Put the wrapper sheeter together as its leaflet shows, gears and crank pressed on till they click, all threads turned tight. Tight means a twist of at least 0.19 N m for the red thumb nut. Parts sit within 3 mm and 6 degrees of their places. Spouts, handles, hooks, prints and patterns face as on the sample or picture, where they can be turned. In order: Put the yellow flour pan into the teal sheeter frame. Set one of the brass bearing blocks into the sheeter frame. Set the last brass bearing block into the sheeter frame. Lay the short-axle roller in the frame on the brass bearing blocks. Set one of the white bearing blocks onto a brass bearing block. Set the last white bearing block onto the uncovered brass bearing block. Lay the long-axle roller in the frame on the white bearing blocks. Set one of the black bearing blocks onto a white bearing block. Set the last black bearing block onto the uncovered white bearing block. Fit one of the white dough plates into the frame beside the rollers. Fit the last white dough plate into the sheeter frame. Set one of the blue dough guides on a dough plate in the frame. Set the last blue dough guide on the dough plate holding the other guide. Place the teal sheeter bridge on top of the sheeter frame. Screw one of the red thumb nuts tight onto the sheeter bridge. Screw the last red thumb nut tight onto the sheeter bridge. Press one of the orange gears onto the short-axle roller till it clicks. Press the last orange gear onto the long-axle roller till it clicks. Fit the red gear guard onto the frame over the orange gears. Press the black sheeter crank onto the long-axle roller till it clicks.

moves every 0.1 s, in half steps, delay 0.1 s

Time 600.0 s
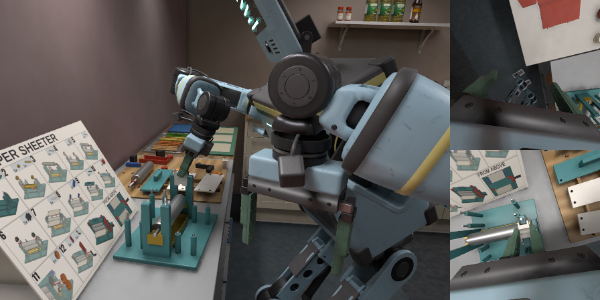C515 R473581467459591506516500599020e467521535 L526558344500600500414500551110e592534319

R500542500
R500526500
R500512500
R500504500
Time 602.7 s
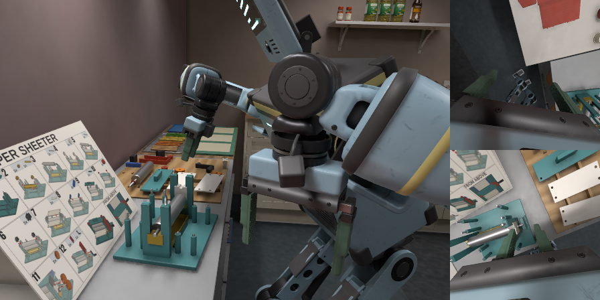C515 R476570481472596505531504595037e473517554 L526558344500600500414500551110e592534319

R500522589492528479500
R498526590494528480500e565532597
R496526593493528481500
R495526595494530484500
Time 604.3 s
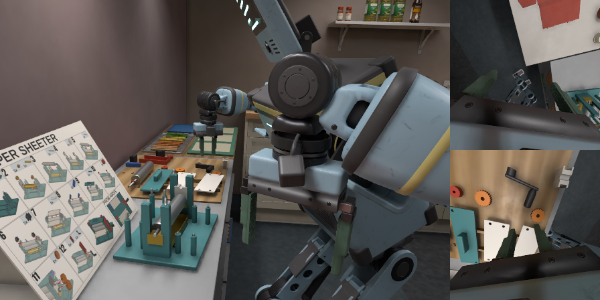C515 R489592564500600500596500530037e557543606 L526558344500600500414500551110e592534319

R556526582500530500500e606516477
R552524573500528500500e592510475
R545522563503524499500e573504477
R531516546503518499500e548502483
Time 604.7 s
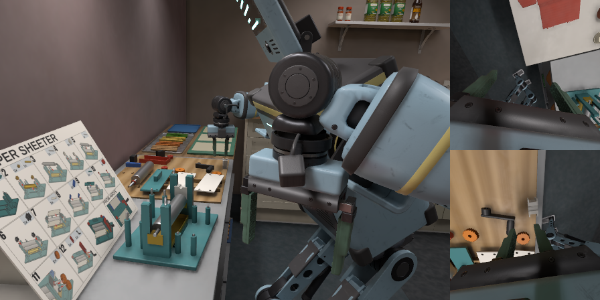C515 R501598581500600499600500508037e578546601 L526558344500600500414500551110e592534319

R519508529500512500500e526500488
R509504513e514504493
hold
hold
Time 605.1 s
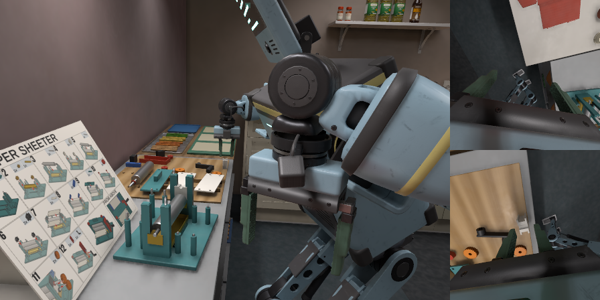C515 R505600587500600500600500501037e581546599 L526558344500600500414500551110e592535319

hold
R497506501
R496514500
R494522499502498501500
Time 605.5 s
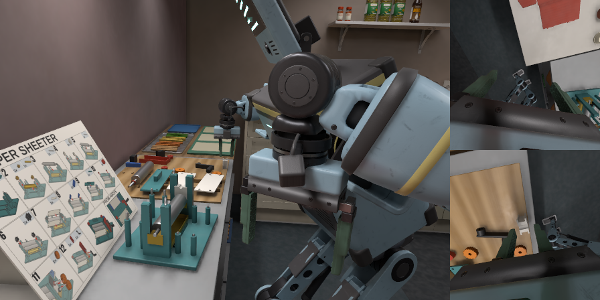C515 R505601587500600500600500501037e581547599 L526558344500600500414500551110e591535319

R494528499
R498526499
R500518500
R500508500
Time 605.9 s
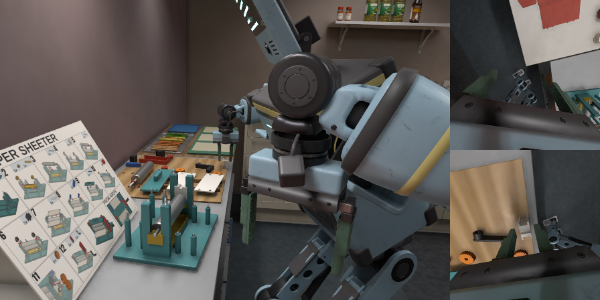C515 R504606587500600501600500502037e580546600 L526558344500600500414500551110e591535319

hold
hold
R500500500500500500477
hold
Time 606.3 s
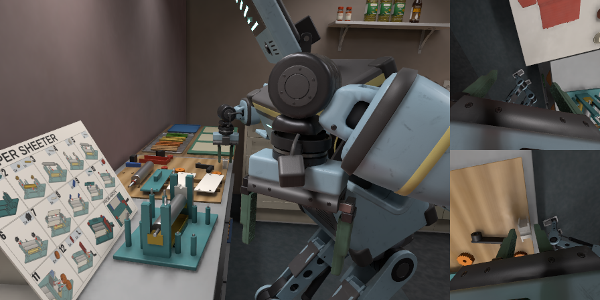C515 R504607587500600501600500502037e580546600 L526558344500600500414500551110e591535319

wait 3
R500500500500500500491
hold
hold
R498490499
R497480496
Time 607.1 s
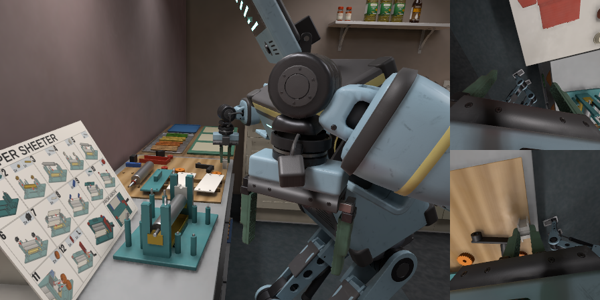C515 R504607587500600501600500502020e580546600 L526558344500600500414500551110e591535319

R489470481500496500500e484504506
R478460467500490500500
R463456447500484500500
R451458430500480500500
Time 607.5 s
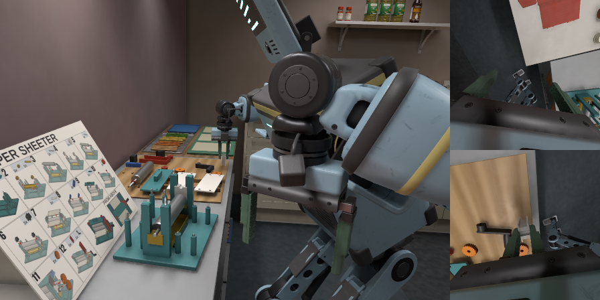C515 R501600583499600501600501505020e577546601 L526558344500600500414500551110e592534319

R445462419500478500500e397490526
R443464415498476499500e385492519
R441462415498476499500e379486513
R441462415500478500500e375480503
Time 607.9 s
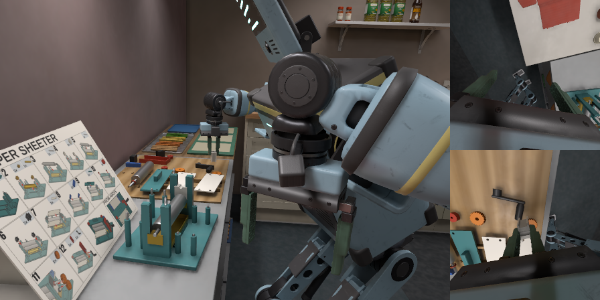C515 R488591564500600500597500524020e549543607 L526558344500600500414500551110e592534319

R442462413500476500500e372478490
R446464413500476500500
R459464410500476500500
R472462405500476500500
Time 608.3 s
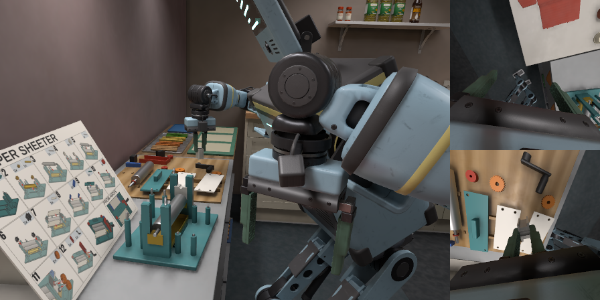C515 R477583547500600501592500539020e528539604 L526558344500600500414500551110e592534319

R491462403497476501500
R503462400497476501500
R512464400500476500500e411464445
R516464397500476500500e411456431
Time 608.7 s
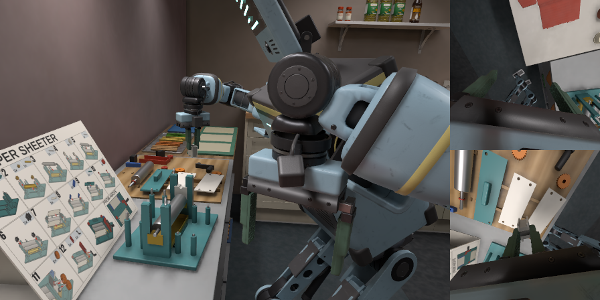C515 R474575526499600500584500555020e506533595 L526558344500600500414500551110e592534319

R514462396500476500500
R514462396498476499500
R514464396498476499500
R511466397498476499500
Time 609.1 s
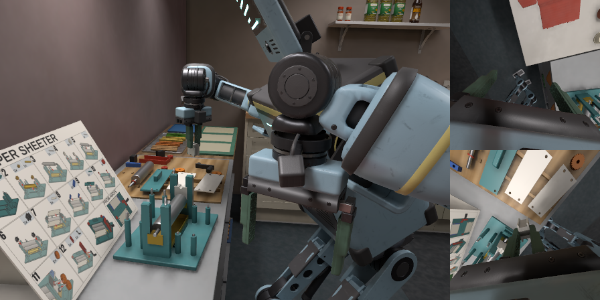C515 R478566500500600501571500571020e483522573 L526558344500600500414500551110e592534319

R503472395500476500500e446460399
R495480394500476500500
R487488392500476500500
R481494391498476499500
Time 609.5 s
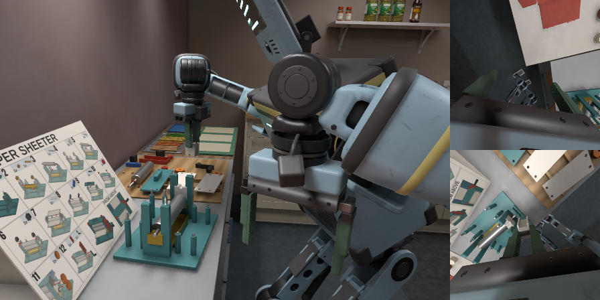C515 R478560477500600501556499583020e472515550 L526558344500600500414500551110e592534319

R476498391497476501500
R474498391497476501500
R474498391499476502500
R472498390499476502500
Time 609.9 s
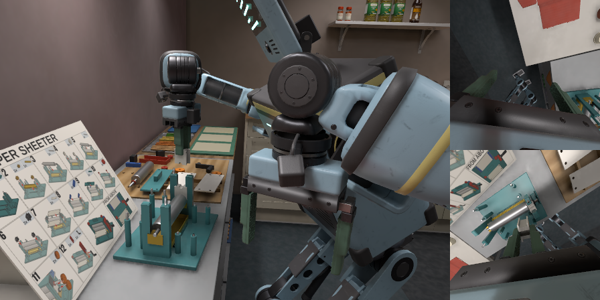C515 R474560456500600501543499590020e468515532 L526558344500600500414500551110e592534319

R473500392500476500500
R473502394498478499500
R475510404497480501500
R479520419499482502500
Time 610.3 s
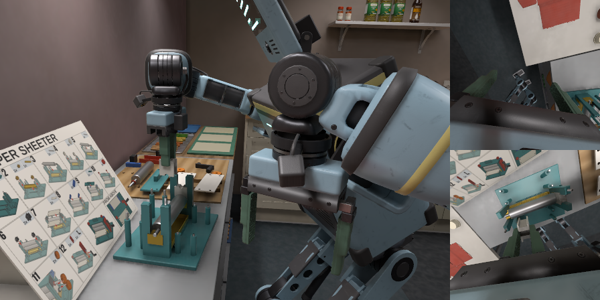C515 R469559432501600501526499597020e468516508 L526558344500600500414500551110e592534319

R484532446499488502500
R490542469499492502500
R493538488
R496528498
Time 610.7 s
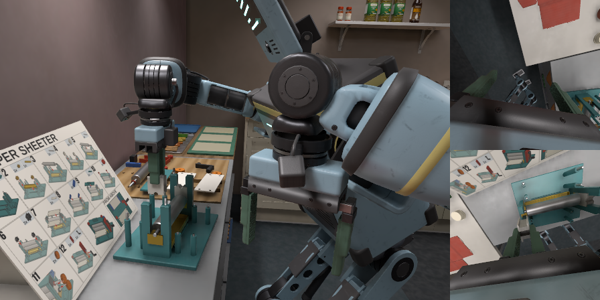C515 R466566419500600501516499599020e471519495 L526558344500600500414500551110e592534319

R497514501
R499504502
R500500500
hold
hold
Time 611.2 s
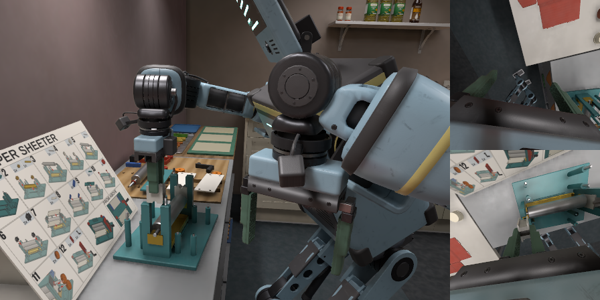C515 R466570418499600501516500599020e470521495 L526558344500600500414500551110e592534319

R499502502
R499506502498500499500
R499510502
R499514502
R499528502
